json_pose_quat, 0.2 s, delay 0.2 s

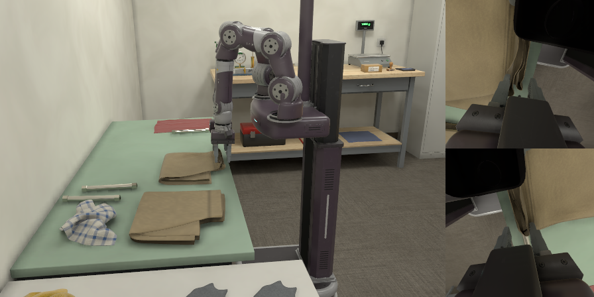R 290 -72 197, 6 0 -100, 100 0 6, 40. L 288 60 189, 4 1 -100, -100 1 -4, 40. Base. Camera 387 1591 759, -6 -94 -32, -100 7 -2
{"right": {"position": [0.290, -0.072, 0.197], "rotation": [0.022, 0.706, 0.707, 0.023], "gripper": 0.040}, "left": {"position": [0.288, 0.060, 0.189], "rotation": [0.017, -0.704, 0.710, -0.012], "gripper": 0.040}, "base": [0.000, 0.000, 0.000]}

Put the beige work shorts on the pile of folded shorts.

{"right": {"position": [0.273, -0.072, 0.199], "rotation": [0.001, 0.707, 0.707, 0.006], "gripper": 0.043}, "left": {"position": [0.270, 0.059, 0.189], "rotation": [0.001, -0.704, 0.710, 0.006], "gripper": 0.043}}
